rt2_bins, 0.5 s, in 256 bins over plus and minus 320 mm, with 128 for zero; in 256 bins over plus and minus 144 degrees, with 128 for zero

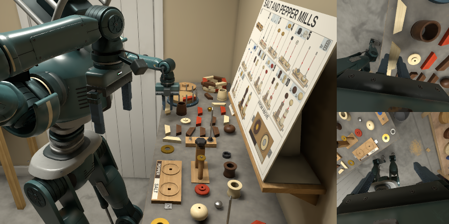R 300 -185 366, 0 0 -100, 0 -100 0, 110. L 181 454 75, 1 -1 -100, 95 32 1, 23. Base. Camera 621 -661 662, -32 83 -45, 93 36 0

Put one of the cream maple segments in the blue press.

0 128 128 128 128 128 128 0 125 168 136 129 128 155 255 128 128 128
